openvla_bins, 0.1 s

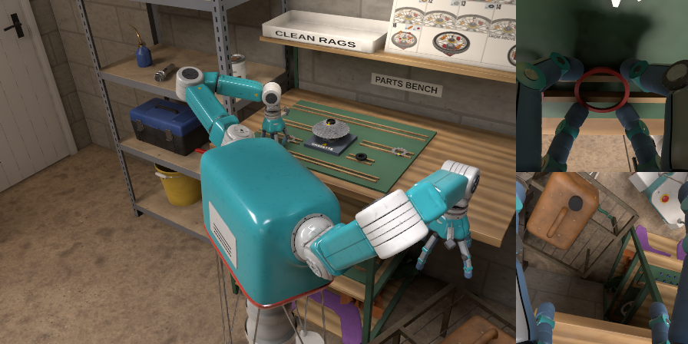R 437 193 1145, 7 83 55, -44 -47 77, 126, tips 0 -73 123, 72 0 123, 0 72 123, -72 0 123. L 64 -98 1847, 7 83 55, 99 -14 9, 39, tips 0 27 123, 27 0 124, 0 -25 123, -25 0 123. Base. Camera 1824, -7 -83 -55

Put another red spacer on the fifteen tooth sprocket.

128 128 128 128 128 128 255 128 128 128 128 128 128 128 128 128 128 128 128 135 121 124 128 128 128 71 128 128 128 128 128 128 128 128 128 128 128 128 128 128 128
